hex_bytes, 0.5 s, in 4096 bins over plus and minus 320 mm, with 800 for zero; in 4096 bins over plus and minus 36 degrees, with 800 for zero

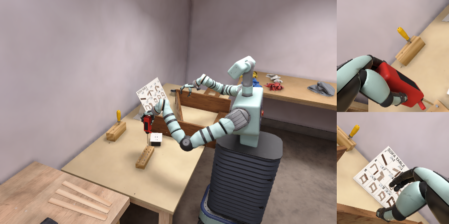R 165 775 1758, -24 97 11, -89 -26 38, 48, tips 13 9 104, 18 70 106, 3 70 105. L -107 827 1379, -10 99 4, 92 11 -39, 36, tips 12 -15 105, 18 -64 105, 3 -64 105. Base. Camera 1787, 2 47 88, 100 -4 0

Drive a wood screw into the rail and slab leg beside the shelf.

8008008008008008006728008008008008008008008008007FA80C8457E58127FEBB2800800800800800800800800800800800800
